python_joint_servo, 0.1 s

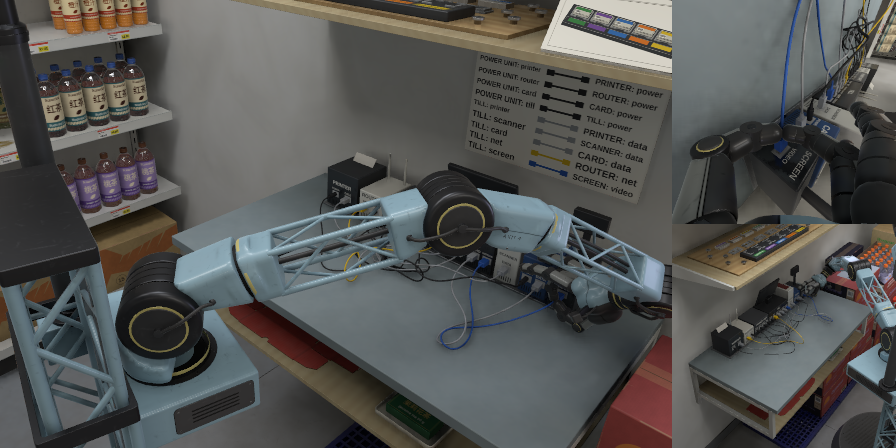R joints 23 68 -5 50 51 92 -136, 887 -161 50, 2 80 -60, -14 59 79, 0, tips 0 -14 158, 30 95 176, 0 7 160, -30 94 176. Torso joints 456. Base. Camera -126 -818 851, 47 73 -49, 85 -53 2
arm.servo_j([0.401, 1.188, -0.085, 0.873, 0.898, 1.598, -2.374])
arm.gripper.move(0.000)
arm.move_thumb(0.000, -0.014, 0.158)
arm.move_index(0.030, 0.095, 0.176)
arm.move_middle(0.000, 0.007, 0.160)
arm.move_ring(-0.030, 0.094, 0.176)
torso.move(0.456)
base.move(0.000, 0.000, 0.000)

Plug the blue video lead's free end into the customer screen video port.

arm.servo_j([0.395, 1.199, -0.082, 0.843, 0.884, 1.599, -2.408])
arm.move_thumb(0.000, -0.003, 0.151)
arm.move_index(0.030, 0.096, 0.176)
arm.move_middle(0.000, -0.010, 0.149)
arm.move_ring(-0.030, 0.095, 0.176)
